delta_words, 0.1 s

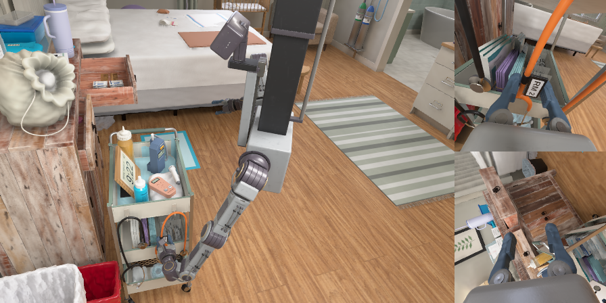R 15 861 1536, -85 40 35, 37 91 -16, 48. L -177 1171 878, -32 14 94, 95 4 32, 29. Base. Camera 1736, 5 60 80, 100 -9 0

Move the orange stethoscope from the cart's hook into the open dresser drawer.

R right 0 L up 14 near 1 tipaway 0 close 28 B500500500
